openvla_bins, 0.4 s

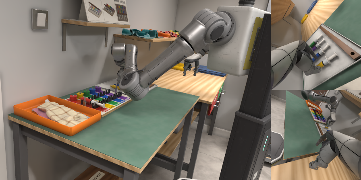R 366 -106 1519, -11 95 29, -91 2 -41, 47, tips 12 8 134, 16 94 136, 7 47 81, -11 43 71. L -90 -53 1407, -29 89 36, -44 22 -87, 19, tips 14 -26 134, 17 -75 136, 7 -47 80, -11 -44 71. Base. Camera 434, 11 -95 -29

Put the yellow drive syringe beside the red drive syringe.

128 128 128 128 128 128 115 128 128 128 128 128 128 128 128 128 128 128 128 127 133 131 126 135 131 47 128 128 128 128 128 128 128 128 128 128 128 128 128 128 128
